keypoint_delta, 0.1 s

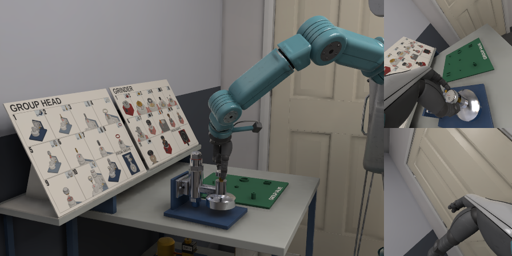R 793 122 1955, -94 1 34, 31 -33 89, 96, tips 15 -12 123, 21 106 124, 4 106 125. L 86 346 1183, 0 100 0, 12 0 -99, 25, tips 15 -19 125, 15 -75 126, 6 -43 73. Base. Camera 485, 0 19 98, 100 -1 0

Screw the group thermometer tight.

R500500501 L499500501515500510485500490t500500500i500501500m500500500 B500500500
